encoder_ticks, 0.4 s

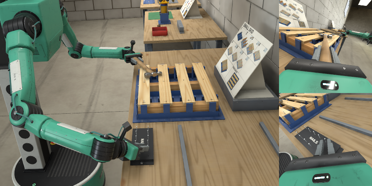R joints 12 46 10 61 -77 73 -85, 599 -591 45, 62 63 -47, 71 -70 0, 14. L joints 5 34 -13 93 125 -55 92, 564 208 97, 39 -92 2, -92 -39 6, 32. Torso joints 644. Base. Camera 647 -1528 749, -5 89 -45, 100 2 -6
2181,2573,2158,2737,1177,2877,1082,14,2099,2429,1903,3106,3475,1428,3095,32,644,0,0,2048

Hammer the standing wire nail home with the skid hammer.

2181,2573,2158,2737,1177,2877,1082,14,2090,2414,1930,3126,3441,1418,2967,0,644,0,0,2048
